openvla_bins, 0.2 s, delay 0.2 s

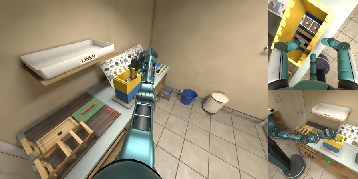R 9 -132 737, -13 46 88, 82 54 -17, 53, tips 0 -35 152, 30 17 153, -30 17 152. Base. Head -12 42. Camera 1543, 0 -74 -67

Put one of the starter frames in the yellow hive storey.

128 128 128 128 128 128 92 128 128 128 128 128 128 128 128 128 128 128 128 136 128
